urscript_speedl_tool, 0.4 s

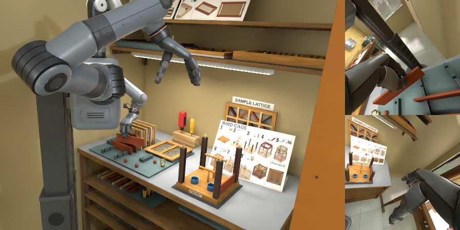R 21 147 876, 0 100 0, 98 0 21, 96, tips 17 -13 122, 29 106 123, 6 107 125, -18 107 121. L -249 605 1547, -3 100 -5, 38 6 92, 1, tips 17 -38 123, 24 -55 125, 6 -54 124, -13 -37 61. Camera 1588, 2 29 96, 100 -6 0

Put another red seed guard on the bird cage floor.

speedl(in_tool([0.000, 0.000, 0.000, 0.00, 0.00, 0.00]), a=5) # right
rq_move(0) # right
set_thumb([0.000, 0.000, 0.000]) # right
set_index([0.000, 0.000, 0.000]) # right
set_middle([0.000, 0.000, 0.000]) # right
set_ring([0.000, 0.000, 0.000]) # right
speedl(in_tool([-0.209, -0.051, -0.069, 0.02, -0.04, -0.57]), a=5) # left
rq_move(255) # left
set_thumb([0.000, 0.000, 0.000]) # left
set_index([0.000, 0.000, 0.000]) # left
set_middle([0.000, 0.000, 0.000]) # left
set_ring([0.000, 0.000, 0.000]) # left
